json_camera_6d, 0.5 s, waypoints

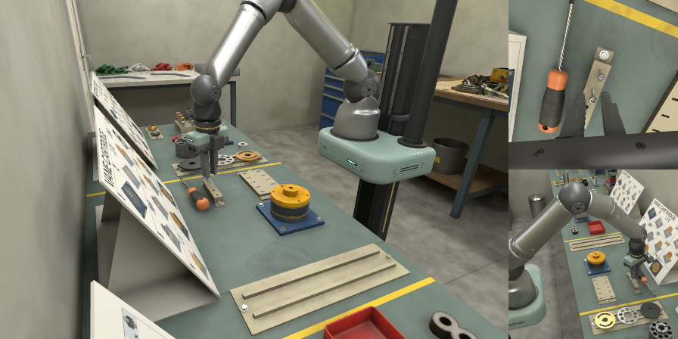R -124 5 889, -2 91 42, 66 -31 69, 18. Base. Camera 447, 2 -91 -42
{"arm": {"position": [-0.124, 0.005, 0.889], "rotation": [-0.754, -0.289, 0.589, 0.656, -0.307, 0.689], "gripper": 0.018}, "base": [0.000, 0.000, 0.000]}

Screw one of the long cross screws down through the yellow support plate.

{"arm": {"position": [-0.124, 0.009, 0.890], "rotation": [-0.752, -0.291, 0.592, 0.659, -0.305, 0.687], "gripper": 0.000}, "base": [0.000, 0.000, 0.000]}
